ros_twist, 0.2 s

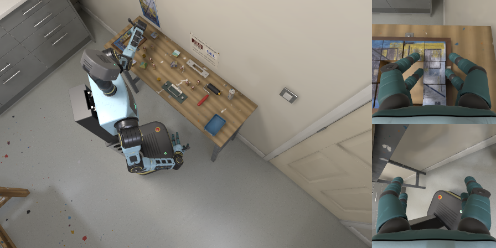R 301 -174 692, 33 77 -54, 36 -63 -69, 112, tips 19 -66 131, 19 66 131, -19 66 131, -19 -66 131. L 234 730 864, -30 56 -77, 88 47 0, 53, tips 19 35 131, 19 -34 131, -19 -29 132, -19 30 132. Base. Camera 277 -616 2324, 6 32 -95, 94 -33 -5

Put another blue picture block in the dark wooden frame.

right_twist: {linear: {x: 0.000, y: 0.000, z: 0.000}, angular: {x: 0.00, y: 0.00, z: 0.00}}
right_gripper: {position: 0.112}
right_thumb: {thumb_x: 0.000, thumb_y: 0.000, thumb_z: 0.000}
right_index: {index_x: 0.000, index_y: 0.000, index_z: 0.000}
right_middle: {middle_x: 0.000, middle_y: 0.000, middle_z: 0.000}
right_ring: {ring_x: 0.000, ring_y: 0.000, ring_z: 0.000}
left_twist: {linear: {x: 0.006, y: 0.005, z: -0.001}, angular: {x: 0.00, y: 0.00, z: 0.00}}
left_gripper: {position: 0.053}
left_thumb: {thumb_x: 0.000, thumb_y: 0.000, thumb_z: 0.000}
left_index: {index_x: 0.000, index_y: 0.000, index_z: 0.000}
left_middle: {middle_x: 0.000, middle_y: 0.000, middle_z: 0.000}
left_ring: {ring_x: 0.000, ring_y: 0.000, ring_z: 0.000}
cmd_vel: {linear: {x: 0.000, y: 0.000}, angular: {z: 0.00}}
